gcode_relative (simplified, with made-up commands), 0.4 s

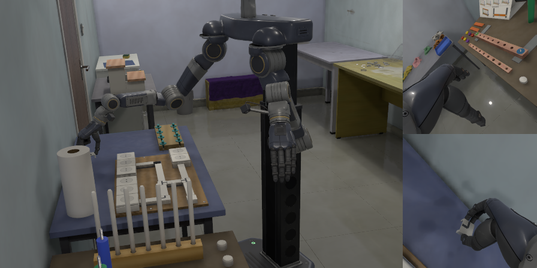R 668 -286 83, 3 0 -100, 100 0 3, 32, tips 15 22 124, 24 68 126, 6 69 126, -10 41 58, -21 41 53. L 268 538 216, 0 0 -100, -50 -87 0, 96, tips 15 12 123, 21 -106 124, 4 -106 125, -13 -107 122, -28 -104 102. Base. Camera 976 1588 772, -39 -86 -33, -90 43 -6

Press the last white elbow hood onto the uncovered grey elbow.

T1 G91 G1 X-78.1 Y39.9 Z7.4 A0.1 B0.4 C-5.0 S16.9
T2 G91 G1 X-0.3 Y0.1 Z0.0
